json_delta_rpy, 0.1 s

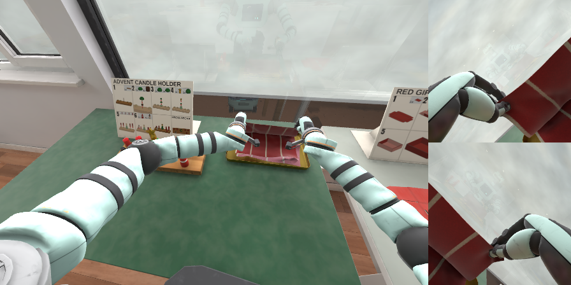R 737 -171 130, 62 4 -78, 78 5 62, 0, tips 12 36 105, 18 40 105, 4 43 106. L 719 63 128, 62 4 -79, -78 -5 -62, 0, tips 17 -39 102, 19 -47 106, 4 -38 101. Base. Head 15 38. Camera 155 22 588, 66 21 -72, 26 -97 -4

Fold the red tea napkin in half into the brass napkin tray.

{"right": {"position": {"x": -6.1, "y": -0.4, "z": -3.1}, "rotation": {"roll": -0.1, "pitch": 0.4, "yaw": 0.0}}, "left": {"position": {"x": -5.7, "y": -0.4, "z": -3.2}, "rotation": {"roll": -0.2, "pitch": 0.6, "yaw": 0.1}}}
